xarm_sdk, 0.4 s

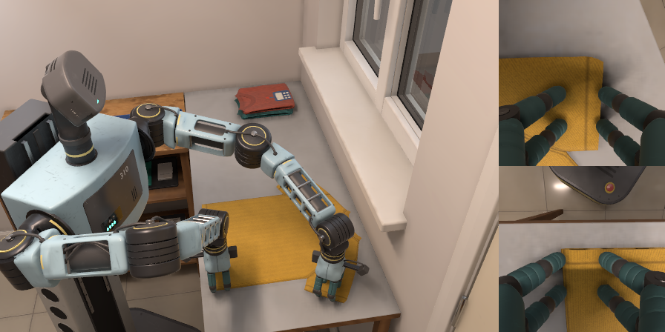R 321 75 18, 0 0 -100, -50 87 0, 30, tips 19 -23 132, 19 24 131, -19 24 131, -19 -24 131. L 600 154 18, 0 0 -100, -4 -100 0, 29, tips 19 23 131, 19 -23 131, -19 -23 131, -19 23 131. Base. Camera 739 -652 1119, -30 70 -65, 93 37 -3
right.set_servo_cartesian([321.3, 75.4, 17.7, -179.9, 0.1, -149.9])
right.set_gripper_position(230)
right.move_thumb(18.6, -22.8, 131.6)
right.move_index(18.6, 23.6, 131.5)
right.move_middle(-18.6, 23.7, 131.5)
right.move_ring(-18.6, -23.7, 131.5)
left.set_servo_cartesian([599.6, 153.6, 17.7, -180.0, 0.0, -2.3])
left.set_gripper_position(224)
left.move_thumb(18.5, 22.9, 130.8)
left.move_index(18.6, -22.8, 131.3)
left.move_middle(-18.6, -22.8, 131.3)
left.move_ring(-18.6, 22.7, 131.3)
base.move(0.0, 0.0, 0.0)

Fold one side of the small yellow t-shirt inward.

right.set_servo_cartesian([321.5, 75.0, 14.5, -179.9, 0.1, -150.0])
right.move_thumb(18.6, -22.7, 131.6)
right.move_middle(-18.6, 23.6, 131.5)
right.move_ring(-18.6, -23.6, 131.5)
left.set_servo_cartesian([599.7, 153.7, 14.1, -180.0, 0.0, -2.3])
left.set_gripper_position(222)
left.move_thumb(18.5, 22.4, 130.5)
left.move_index(18.6, -23.3, 131.0)
left.move_middle(-18.6, -23.3, 131.0)
left.move_ring(-18.6, 23.2, 131.0)
base.move(0.1, -0.1, 0.0)
